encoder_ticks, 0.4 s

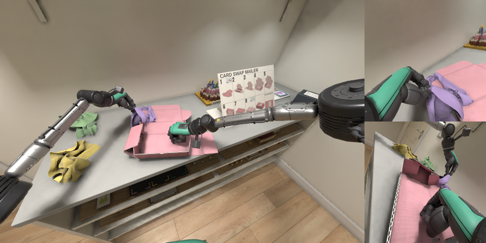R joints 104 34 -127 92 -25 8 114, 540 -10 15, 13 24 -96, 42 87 27, 0, tips 21 44 80, 18 41 122, 6 44 74, -10 40 67, -22 39 60. L joints 59 33 -38 71 54 -50 24, 714 197 105, 18 -38 -91, -98 -1 -19, 0, tips 17 -42 123, 24 -54 125, 5 -52 124, -10 -43 56, -22 -42 51. Torso joints 230. Base. Head -6 33. Camera 148 -8 489, 75 -9 -66, -10 -99 1
3226,2431,606,3092,1765,2136,3341,0,21,44,80,18,41,122,6,44,74,-10,40,67,-22,39,60,2725,2426,1610,2855,2662,1481,2318,0,17,-42,123,24,-54,125,5,-52,124,-10,-43,56,-22,-42,51,230,0,0,2048,1982,2425

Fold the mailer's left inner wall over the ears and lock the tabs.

3212,2430,610,3081,1762,2139,3335,0,21,44,81,16,44,123,6,44,74,-10,40,66,-22,39,59,2739,2407,1609,2808,2669,1497,2290,0,18,-64,112,20,-39,119,5,-43,118,-10,-43,55,-21,-42,51,230,0,0,2048,1983,2425
